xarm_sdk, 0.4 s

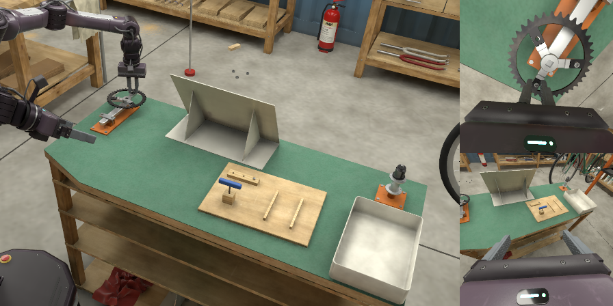R 451 -210 1261, 67 45 -59, 67 -72 20, 110. L 448 595 910, 0 0 -100, -100 -2 0, 17. Base. Camera 778 -1213 1992, 5 79 -61, 100 0 7
right.set_servo_cartesian([451.3, -210.0, 1260.6, 161.1, -51.0, 58.0])
right.set_gripper_position(850)
left.set_servo_cartesian([447.9, 595.3, 909.9, -180.0, 0.1, -88.9])
left.set_gripper_position(130)
base.move(0.0, 0.0, 0.0)

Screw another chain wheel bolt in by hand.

right.set_servo_cartesian([451.3, -210.1, 1260.4, 161.1, -51.1, 58.0])
left.set_servo_cartesian([448.0, 595.9, 909.8, -180.0, 0.0, -88.9])
left.set_gripper_position(53)
